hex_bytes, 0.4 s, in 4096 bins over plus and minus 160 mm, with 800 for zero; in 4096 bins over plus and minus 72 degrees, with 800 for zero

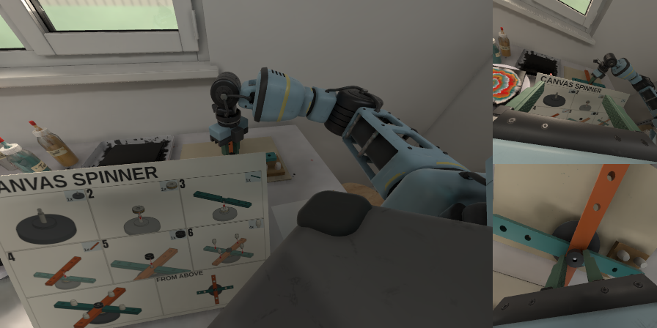R -50 348 422, 0 100 0, 71 0 71, 31. L -292 80 42, 13 39 91, 98 -21 -4, 110. Base. Head -43 43. Camera 431, 0 68 74, 100 0 0

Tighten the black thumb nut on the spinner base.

7FF7FF8007FA80CD57CAD800800800800800800000800800800800800
